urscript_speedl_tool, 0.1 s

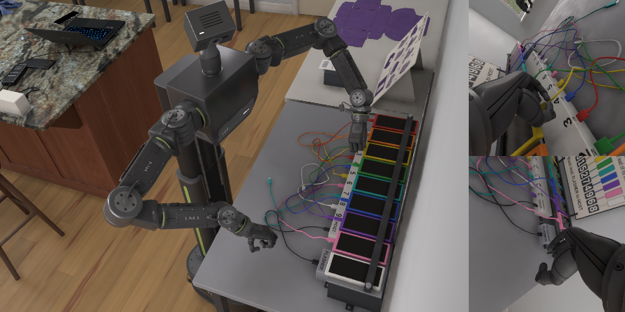R -44 1230 789, 10 94 -33, 96 0 28, 16, tips 14 20 90, 14 59 91, 5 37 62, -8 33 56, -18 33 50. L 321 1270 1230, 13 99 -6, 40 0 92, 0, tips 15 -29 91, 16 -44 92, 5 -36 62, -8 -33 55, -18 -32 50. Base. Camera 1370, -8 71 70, 99 11 0

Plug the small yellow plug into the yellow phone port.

speedl(in_tool([0.000, 0.000, 0.000, 0.00, 0.00, 0.00]), a=5) # right
rq_move(206) # right
set_thumb([0.000, 0.000, 0.000]) # right
set_index([0.000, 0.000, 0.000]) # right
set_middle([0.000, 0.000, 0.000]) # right
set_ring([0.000, 0.000, 0.000]) # right
set_little([0.000, 0.000, 0.000]) # right
speedl(in_tool([-0.015, 0.007, -0.002, 0.00, 0.00, 0.00]), a=5) # left
rq_move(255) # left
set_thumb([0.000, 0.012, -0.020]) # left
set_index([0.001, 0.012, -0.013]) # left
set_middle([0.000, 0.000, 0.000]) # left
set_ring([0.000, 0.000, 0.000]) # left
set_little([0.000, 0.000, 0.000]) # left
set_base([0.000, 0.000, 0.00])
